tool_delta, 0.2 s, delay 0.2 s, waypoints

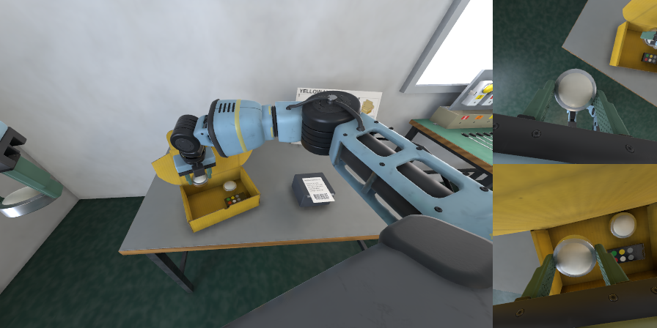R -162 417 391, -10 97 21, 90 0 43, 56. L -317 188 143, -8 98 20, 93 0 38, 56. Base. Head -22 42. Camera 553, 0 67 74, 100 0 0

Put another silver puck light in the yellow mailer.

R503500537500500500494 L500500500500500499495 B500500500
